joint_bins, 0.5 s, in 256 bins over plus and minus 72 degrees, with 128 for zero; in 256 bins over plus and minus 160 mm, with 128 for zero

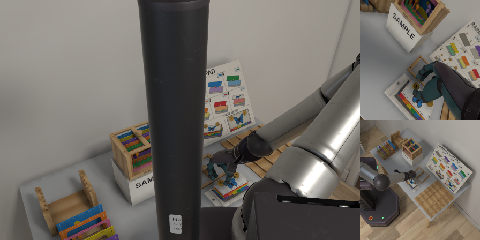R joints 42 62 42 120 4 -4 -82, 443 79 64, 1 -1 -100, 56 83 0, 30, tips 15 24 125, 24 69 125, 7 69 126, -10 40 66, -22 39 60. Torso joints 733. Base. Camera -286 121 811, 81 10 -57, 12 -99 -1

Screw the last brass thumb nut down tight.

114 140 134 91 97 209 81 80 128 128 128 128 128 128 128 128 128 128 128 128 128 128 128 127 128 128 128
